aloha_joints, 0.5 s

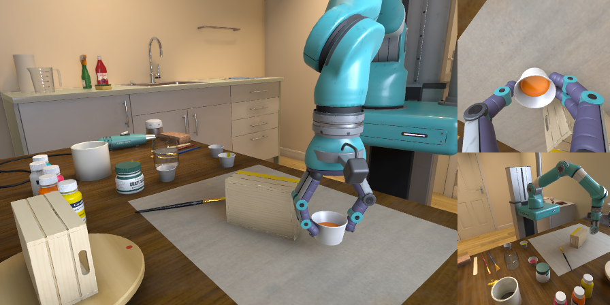R joints -11 60 72 -15 57 46, 542 90 785, 0 -1 -100, 64 -77 1, 37, tips 0 -26 122, 10 25 123, -10 26 123. Torso joints 527. Camera 911 235 994, -72 -64 -27, -65 76 -3
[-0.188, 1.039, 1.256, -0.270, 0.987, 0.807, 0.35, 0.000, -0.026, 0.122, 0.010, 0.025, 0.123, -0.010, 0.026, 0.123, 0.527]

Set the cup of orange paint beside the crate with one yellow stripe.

[-0.192, 1.073, 1.256, -0.247, 0.947, 0.814, 0.21, 0.000, -0.021, 0.121, 0.010, 0.021, 0.122, -0.010, 0.021, 0.123, 0.527]
